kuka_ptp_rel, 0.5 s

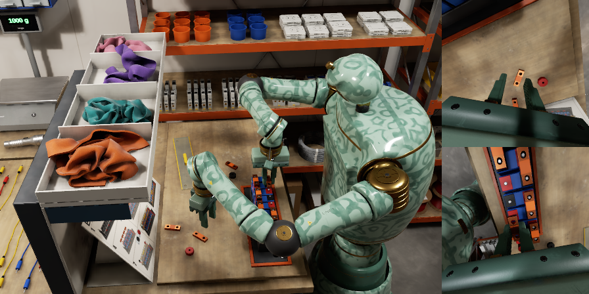R joints 107 9 -84 110 -120 116 153, 362 25 150, 0 0 -100, 100 1 0, 15. L joints 87 23 -64 80 129 -140 -108, 562 139 105, -4 1 -100, 57 82 -1, 34. Torso joints 275. Base. Camera 557 1042 1077, -3 -79 -61, -100 6 -2

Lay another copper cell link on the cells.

R: PTP_REL {A1 -0.07, A2 -0.02, A3 -0.11, A4 0.06, A5 -0.08, A6 0.03, A7 0.21}
R: GRIP(8.3)
L: PTP_REL {A1 -4.71, A2 -4.05, A3 5.20, A4 -6.93, A5 -10.85, A6 2.46, A7 -12.01}
